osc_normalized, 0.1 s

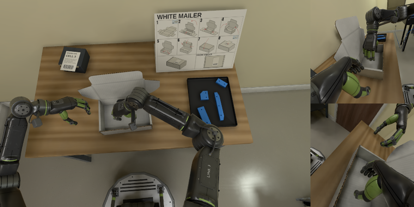R 477 -14 63, -2 -18 -98, 11 98 -18, 55, tips 15 12 124, 21 82 125, 4 82 125, -13 83 121, -28 85 109. L 474 175 124, -28 -35 -90, -62 78 -11, 55, tips 15 -12 124, 21 -82 125, 4 -81 125, -12 -82 121, -27 -85 109. Base. Camera 207 -127 938, 35 -3 -93, -7 -100 0

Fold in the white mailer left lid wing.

[-0.001, 0.007, -0.076, 0.000, 0.000, 0.000, -0.16, 0.000, 0.000, 0.000, 0.000, 0.000, 0.000, 0.000, 0.000, 0.000, 0.000, 0.000, 0.000, 0.000, 0.000, 0.000, 0.016, 0.033, 0.009, -0.045, 0.066, 0.082, -0.15, 0.000, 0.000, 0.000, 0.000, 0.000, 0.000, 0.000, 0.000, 0.000, 0.000, 0.000, 0.000, 0.000, 0.000, 0.000, 0.000, 0.000, 0.000]
